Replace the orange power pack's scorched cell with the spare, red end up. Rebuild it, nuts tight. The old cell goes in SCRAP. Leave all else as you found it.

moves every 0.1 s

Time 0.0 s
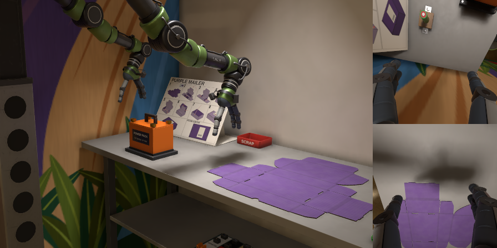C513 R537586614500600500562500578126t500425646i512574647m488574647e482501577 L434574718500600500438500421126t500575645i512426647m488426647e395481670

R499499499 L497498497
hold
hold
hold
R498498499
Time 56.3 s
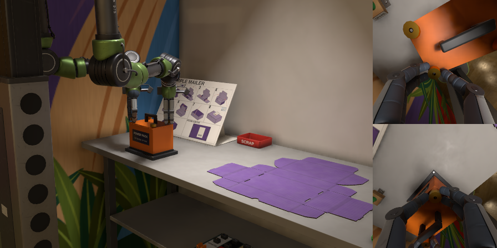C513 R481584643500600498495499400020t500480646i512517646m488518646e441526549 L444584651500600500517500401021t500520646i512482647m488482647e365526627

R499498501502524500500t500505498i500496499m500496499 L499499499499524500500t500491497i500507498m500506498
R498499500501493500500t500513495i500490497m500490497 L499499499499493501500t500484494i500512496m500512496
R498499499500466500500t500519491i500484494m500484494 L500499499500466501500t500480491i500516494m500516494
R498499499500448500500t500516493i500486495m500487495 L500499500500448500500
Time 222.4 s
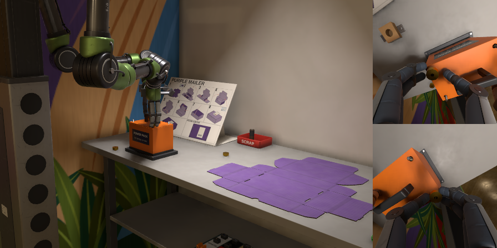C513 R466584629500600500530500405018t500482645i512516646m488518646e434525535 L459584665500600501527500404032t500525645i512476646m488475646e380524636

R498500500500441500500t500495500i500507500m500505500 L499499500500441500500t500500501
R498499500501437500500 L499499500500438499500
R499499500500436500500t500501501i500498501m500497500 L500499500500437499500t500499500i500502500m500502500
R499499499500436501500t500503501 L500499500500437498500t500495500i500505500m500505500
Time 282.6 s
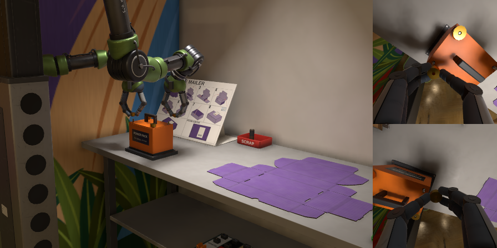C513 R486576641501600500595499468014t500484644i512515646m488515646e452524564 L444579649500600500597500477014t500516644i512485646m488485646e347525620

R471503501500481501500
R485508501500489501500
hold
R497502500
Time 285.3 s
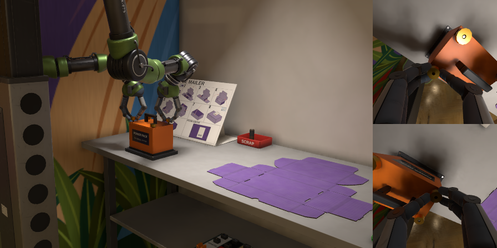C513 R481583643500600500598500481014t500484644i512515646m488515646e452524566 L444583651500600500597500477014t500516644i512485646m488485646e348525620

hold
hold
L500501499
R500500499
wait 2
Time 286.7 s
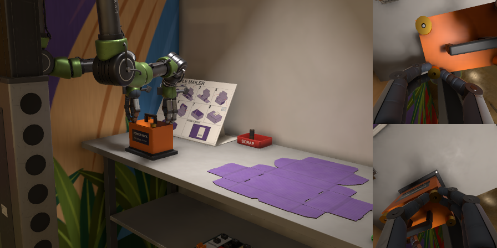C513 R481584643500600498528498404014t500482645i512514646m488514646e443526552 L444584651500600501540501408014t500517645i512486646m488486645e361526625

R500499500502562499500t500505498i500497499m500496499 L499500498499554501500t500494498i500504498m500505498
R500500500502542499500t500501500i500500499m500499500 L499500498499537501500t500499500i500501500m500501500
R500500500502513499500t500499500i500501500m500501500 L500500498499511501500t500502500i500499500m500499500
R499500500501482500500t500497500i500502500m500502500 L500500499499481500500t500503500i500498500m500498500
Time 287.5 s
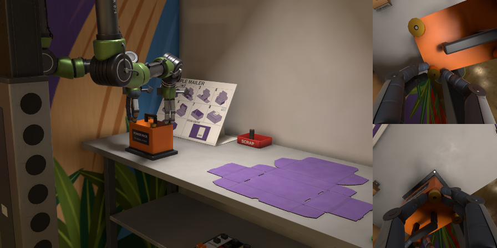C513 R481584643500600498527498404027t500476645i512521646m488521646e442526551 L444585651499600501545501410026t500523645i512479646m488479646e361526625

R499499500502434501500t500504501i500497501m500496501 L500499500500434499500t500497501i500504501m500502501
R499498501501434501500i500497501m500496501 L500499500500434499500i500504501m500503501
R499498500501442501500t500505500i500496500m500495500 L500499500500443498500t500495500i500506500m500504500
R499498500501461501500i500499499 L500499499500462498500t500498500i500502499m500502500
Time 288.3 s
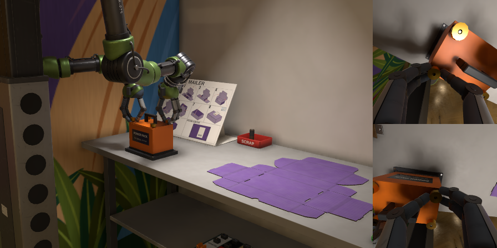C513 R481584643500600500580499440015t500483644i512516646m488515646e448525560 L444585651499600500590501457016t500517645i512485646m488484646e351525621

R500499500501563500500i500488496m500487495 L499499498500563500500t500487495i500510497m500508497
R500499499501565500500m500488496 L499499498499565500500t500488496i500509497
R500499499501565499500t500515494i500489496m500489496 L499498498499566500500t500489496m500506498
R500499499501565499500m500490496 L499498499499566500500t500490496i500508497
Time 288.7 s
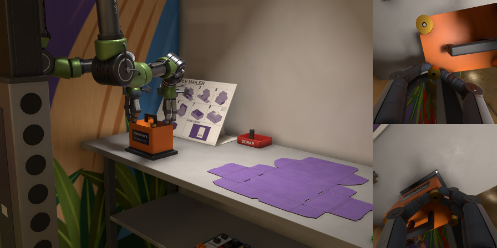C513 R481584643500600499524499403015t500483644i512515646m488514646e442526552 L444585651500600501542501409015t500517645i512485646m488484646e361526625

R500498500502557499500t500508497i500494498m500494498 L499498499499557500500t500494498i500505498m500503499
R500498500502539499500t500501500i500499500m500499500 L499498499499539500500t500499500i500501500m500501500
R500499500502512499500t500499500i500501500m500501500 L500498499499512500500t500501500i500499500m500499500
R499499499500481500500t500498500i500502500m500502500 L500499499499481500500t500502500i500498500m500498500
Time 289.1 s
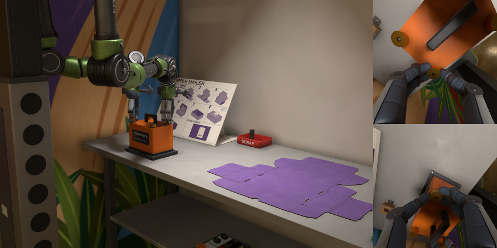C513 R481584643500600500477500403018t500482645i512517646m488516647e440526548 L444584651500600500495500400018t500518645i512483647m488483646e367526629

R499500499500457500500t500497500i500503500m500503500 L501499499500457500500t500504500i500497500m500497500
R498499500500443500500t500495500i500505500m500506500 L500500499500443500500t500505500i500494500m500495500
R498499500501437500500t500495500 L500500499500437500500m500495500
R499498501501435500500t500497500i500504500m500504500 L500499499500435499500t500503500m500497500
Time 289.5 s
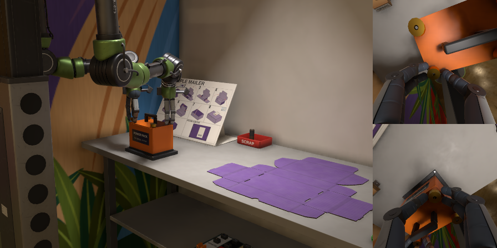C513 R481584643500600499527499404027t500477645i512521646m488521646e442526551 L444585651499600501545501411027t500523645i512478647m488478646e361526625

R499499500501434501500t500504500i500496500m500495500 L500499500500435499500t500496500i500505500m500505500
R499499500501434501500t500504500i500496500m500495500 L500499500500434499500t500496500m500505500
R499498500501443501500m500495500 L500499500500443499500t500496500m500505500
R499498500501461501500t500504500i500497500m500497500 L500499499500461498500t500499500m500501500
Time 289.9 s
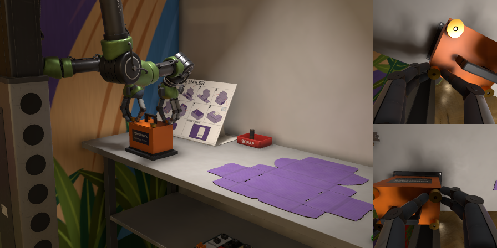C513 R481584643501600500582499443021t500480645i512519646m488518647e448525560 L444585651498600500592502460021t500520645i512482647m488482646e351525621

R499499500500488501500t500503499m500497499 L500499499500488498500t500493498i500506498m500505498
R499499500500519500500t500509497i500494498m500493497 L499499498500519499500t500488495i500510496m500509497
R500499500500543500500t500511495i500491497m500490496 L499499498500543500500t500493497i500507497m500505498
R500499500500557500500t500510496 L499499498500557500500t500492497i500508497m500505498
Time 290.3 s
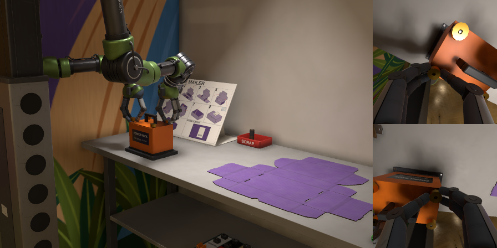C513 R481584643500600500584499446016t500483644i512516646m488516646e448525560 L444585651499600500593501463016t500517644i512484646m488485645e351525621

R500499500501563500500t500510497m500490497 L499499498499563499500t500491497i500509497m500506498
R500499500501565500500t500511496i500492497 L499498498499565499500t500489496
R500499500501565500500t500513495i500491497m500489496 L499498498499566500500i500510496m500506498
R501499500501565499500t500515494i500490496m500488496 L499498499499566500500
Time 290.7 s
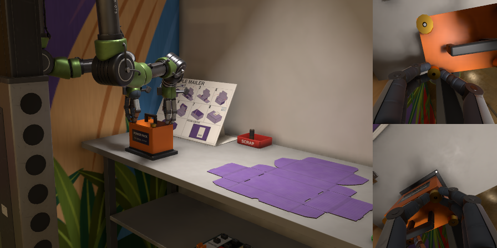C513 R481584643500600499524499403014t500483644i512514645m488514646e442526552 L444585651500600501542501409015t500516644i512484646m488485645e360526625

R500498500502556499500t500508497i500495498m500493498 L499498499499557500500t500494498i500506498m500504499
R500498500502539499500t500501500i500499500m500499500 L499498499499539500500t500499500i500501500m500501500
R500498500502512499500t500498500i500502500m500502500 L500498499499512500500t500502500i500498500m500499500
R499499499501481500500t500497500i500503500m500502500 L500499499500481501500t500503500i500497500m500497500
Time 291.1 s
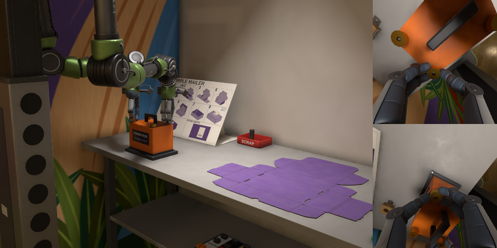C513 R481584643500600500477500403017t500482644i512516646m488516646e440526548 L444585651500600500495500400017t500517644i512482647m488484646e367526629

R498500499500457500500t500496500i500504500m500503500 L501499499500457500500t500504500i500497500m500496500
R498500500500443500500m500503500 L500499499500443500500i500497500
R498499500501437500500t500497500 L500500499500437500500
R499498501501435501500 L500499499500435500500t500501500i500497500m500498500
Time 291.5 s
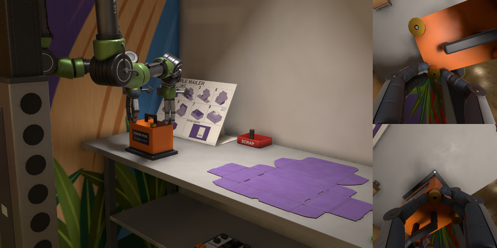C513 R481584643501600499527499404024t500478644i512519646m488519646e442526551 L444585651499600501545501411024t500521644i512479646m488480646e361526625

R499498500501434501500t500502501i500497501m500497500 L500499500500435499500t500497501i500504500m500503501
R499498500501434501500 L500499500500435499500t500497501
R499498500501443501500 L500499500500444498500t500497501
R499499500501461501500t500504500i500498500 L500499499500462498500t500498500i500501500m500502500
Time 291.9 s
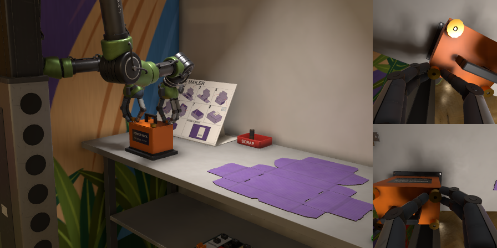C513 R481584643501600500578499437021t500479645i512517647m488517646e448525560 L444585651498600500588501453020t500519645i512482646m488482647e351525621

R499499500500488501500t500504499i500496499m500497499 L500499499500488498500t500493497i500505498m500505498
R499499500500519500500t500509497i500491497m500492498 L499499498500519499500t500487495i500509497m500510496
R500499500500543500500t500509496m500492497 L499499498500542500500t500489495
R500499500500557500500i500492497m500492497 L499499498500557500500t500488495i500510497m500509497
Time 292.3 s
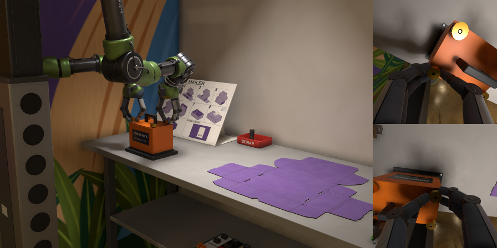C513 R481584643500600500580499440015t500483645i512515646m488515646e448525560 L444585651499600500590501457015t500516644i512484646m488485646e351525621

R500499500501563500500t500509497i500492498 L499499498500563500500
R500499500501565500500m500492498 L499498499499565499500t500488495m500509497
R500499500501565500500t500511496i500491497m500491497 L499498499499566499500i500510496
R500499500501565499500t500512496 L499498499499566500500
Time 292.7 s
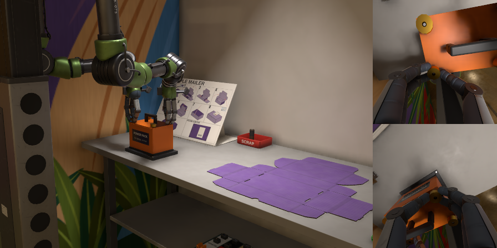C513 R481584643500600499524499403015t500483644i512514646m488514646e442526551 L444585651500600501542501409014t500516644i512484646m488485646e360526625

R500498500502556499500t500511496 L499498499499557500500
R500498501502538499500t500510496i500493497m500492497 L499498499499538501500
Rt500509497m500493498
hold
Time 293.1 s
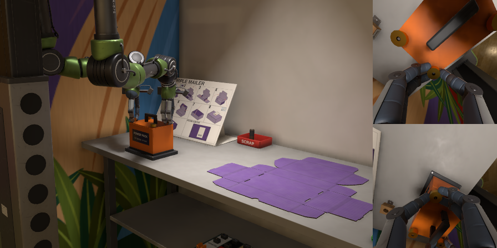C513 R481584643500600500476500403015t500483644i512515646m488515646e440526548 L444585651500600500494500400014t500516644i512484646m488485646e368526629

R499499500
Rt500508497
Rt500507498i500493498
hold
Ri500494498m500493498
Rt500506498
Rt500505498i500495498m500494498
Rm500495498
Rt500504498
hold
Rt500506498i500494498m500494498
Rt500508497i500492497m500492497
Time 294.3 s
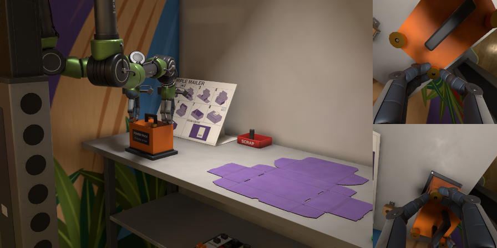C513 R481584643500600500474500404015t500483644i512515646m488515646e440526548 L444585651500600500492500400014t500516644i512484646m488485646e368526629

Ri500493498m500493498 Lt500491497i500509497m500507498
R499499499500501500500t500503499i500497499m500497499 L499497499500501499500t500496499i500503499m500503499
R499499499500499500500t500499500i500501500m500501500 L499497499500499499500t500501500i500499500m500499500
R498499499500484500500t500497500i500502500m500502500 L500498499500484500500t500502500i500498500m500498500
R498499499500464500500t500496500i500503500m500503500 L500499499500464500500t500503500i500497500m500497500
R498499499500447500500t500496500i500504500m500505500 L500499499500448500500t500504500i500496500m500496500
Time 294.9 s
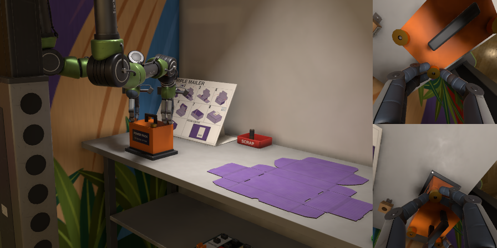C513 R481584643500600499487499401020t500480644i512517647m488517646e440526548 L444584651500600500506500400019t500518645i512482646m488482646e366526628

R498499500500439500500t500495500i500507500m500506500 L500499499500439500500
R499499501501435501500t500497501i500505500m500505500 L500499500500436499500m500497500
R499499501501434501500t500501501i500496500m500497500 L500499500500435499500t500499501i500503500m500503500
R499499501501434501500t500503501i500495500 L500500500500435499500t500497501i500504500m500505500
